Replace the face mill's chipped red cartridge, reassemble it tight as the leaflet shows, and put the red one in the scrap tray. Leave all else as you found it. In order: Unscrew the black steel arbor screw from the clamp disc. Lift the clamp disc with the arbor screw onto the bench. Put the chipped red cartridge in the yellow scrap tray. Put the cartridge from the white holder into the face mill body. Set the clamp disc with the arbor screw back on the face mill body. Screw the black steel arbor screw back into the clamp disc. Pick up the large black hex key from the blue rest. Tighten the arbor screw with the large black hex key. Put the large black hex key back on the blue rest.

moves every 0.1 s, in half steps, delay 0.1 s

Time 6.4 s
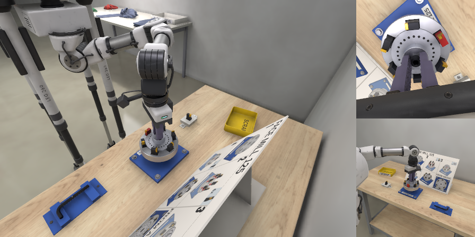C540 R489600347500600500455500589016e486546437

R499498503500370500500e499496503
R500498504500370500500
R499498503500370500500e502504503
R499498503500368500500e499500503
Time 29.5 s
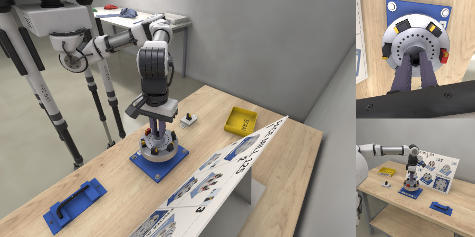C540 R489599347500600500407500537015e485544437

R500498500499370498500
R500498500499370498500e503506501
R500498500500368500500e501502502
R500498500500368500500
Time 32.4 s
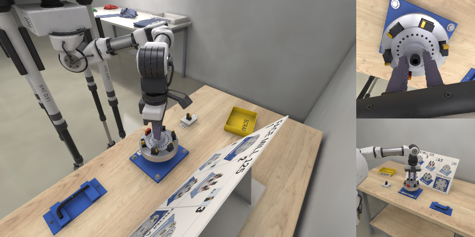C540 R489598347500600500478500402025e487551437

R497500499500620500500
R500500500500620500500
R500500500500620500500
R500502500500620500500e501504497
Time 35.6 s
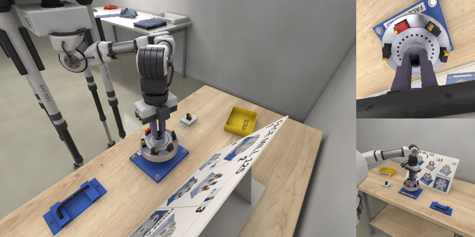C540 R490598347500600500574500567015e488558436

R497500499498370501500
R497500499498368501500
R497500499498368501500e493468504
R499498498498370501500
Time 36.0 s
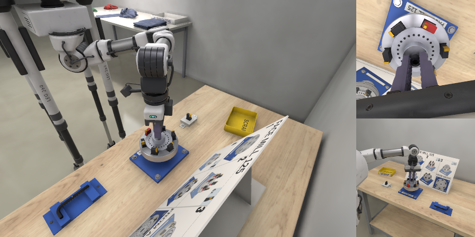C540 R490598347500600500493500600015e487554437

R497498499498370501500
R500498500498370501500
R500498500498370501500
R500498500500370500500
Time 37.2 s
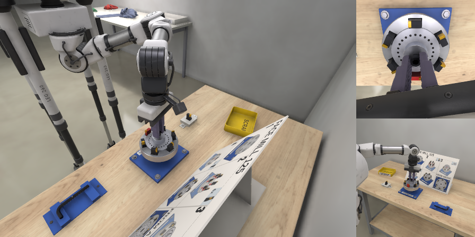C540 R489598347500600500463500407015e484542437

R500498500500370500500e501504502
R500498500500370500500e500502500
R500498500500370500500
R500498500500370500500
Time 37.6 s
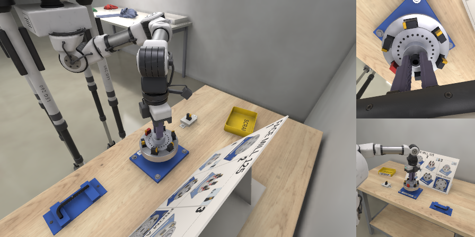C540 R489598347500600500550500413015e484543437

R500498500500396500500
R500498500500444500500
hold
hold
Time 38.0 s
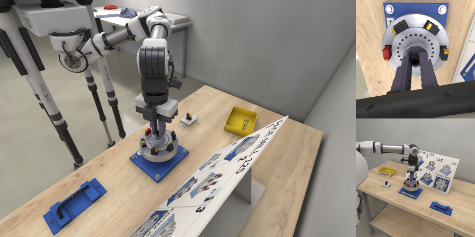C540 R489598347500600500589500455015e483538437

hold
hold
hold
R500496500
hold
hold
R500496500499500498510
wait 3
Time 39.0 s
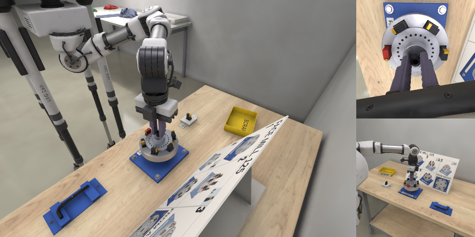C540 R489598347500600500589500455024e482538437

R500502500501526502500
R498502501501574502500
R500502500500612500500e514538501
R500500500500628500500
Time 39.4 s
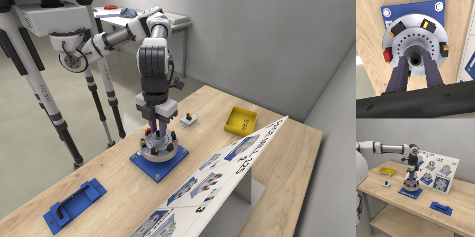C540 R489598347500600500578500437025e483540437

R500500500500630500500
R500500500500630500500
R500502500500630500500
R499502498500630500500
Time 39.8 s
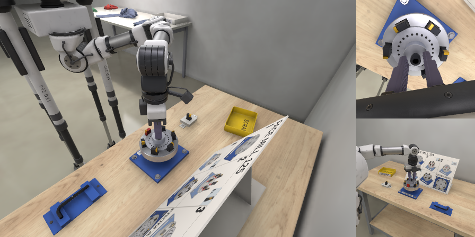C540 R489598347500600500500500400025e486547437

R499500498500630500500
R497500499500630500500e508530498
R500500500500630500500
R500502500500630500500
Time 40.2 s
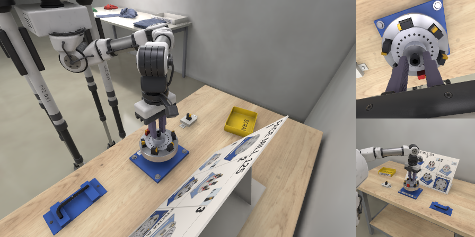C540 R489598347500600500422500437025e487552437

R500500500500630500500
R498500501500630500500e501504497
R500500500500630500500e498494501
R500500500500628500500
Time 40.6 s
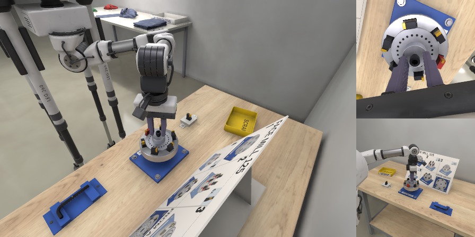C540 R489598347500600500402500522025e488556436

R500500500500628500500
R500500500500630500500e500500500
R500500500500630500500e498488501
R500498500500630500500
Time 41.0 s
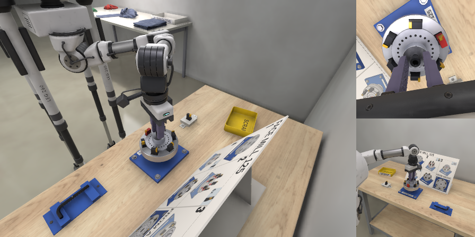C540 R489598347500600500456500590025e488556436

R500500500500630500500
R500502500500630500500e499496498
R500500500502630499500
R500498500502630499500
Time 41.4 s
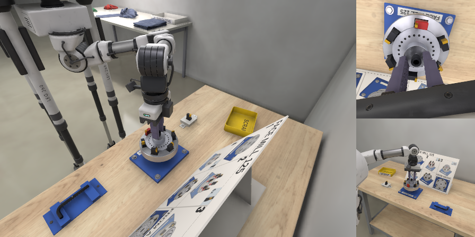C540 R489598347500600500543500590025e488556436

R500500500500604500500
R502502499500556500500
R500500500
hold
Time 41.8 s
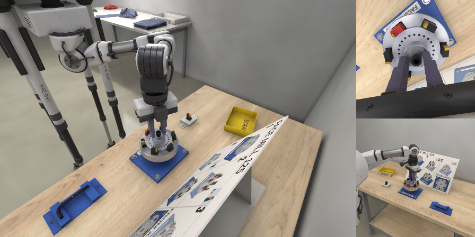C540 R489598347500600500590500544025e488557436

hold
hold
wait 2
R500502500
hold
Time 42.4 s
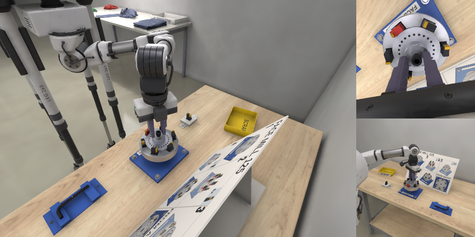C540 R489598347500600500591500542025e488557436

hold
hold
R500500500500500500475
hold
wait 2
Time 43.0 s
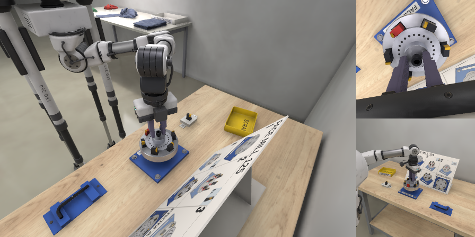C540 R489598347501600500591499542017e488557436

hold
hold
R497500499498492501500
R497500499498450501500
R497500499498404501500
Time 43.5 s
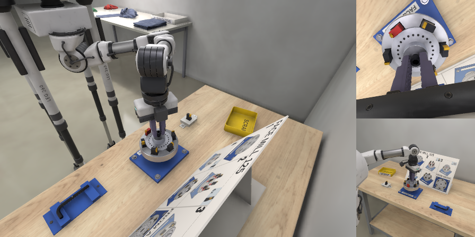C540 R490598347500600500590499544015e488557436

R497500499500376500500e495472503
R497500499500370500500
R499500498498368501500
R500498500498368501500
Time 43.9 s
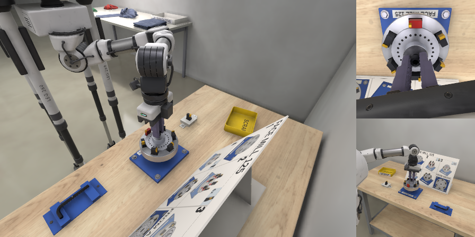C540 R490598347501600500536500593015e487553437

R500498500498368501500
R500498500498370501500
R500498500500370500500
R500498500500370500500e488462503
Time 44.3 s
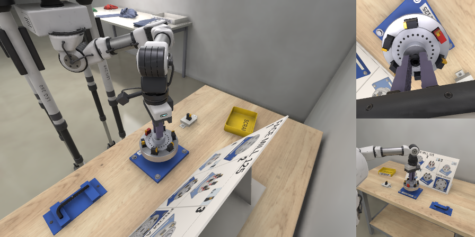C540 R489598347500600500449500586015e486548437

R500498500500370500500
R500498500500370500500e497492502
R500498500500370500500
R500498500500370500500e501504502
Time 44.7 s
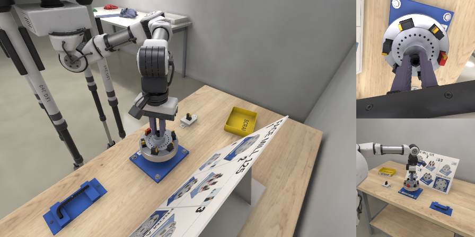C540 R489598347500600500401500514015e484542437

R500498500499370498500e501502502
R500498500500370500500
R500498500500370500500e500500500
R500498500500370500500
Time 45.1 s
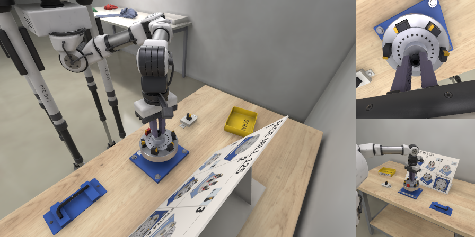C540 R489598347500600500420500440015e484543438

R500498500500370500500e503508501
R500498500500370500500e500500500
R500498500500370500500e500500500
R500498500500370500500e500500500
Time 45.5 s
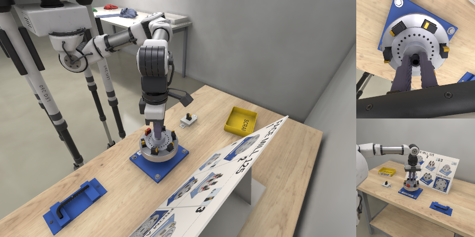C540 R489598347500600500508500400015e484543438

R500496500500370500500
R500494500500378500500e493482500
R500492500500418500500
hold
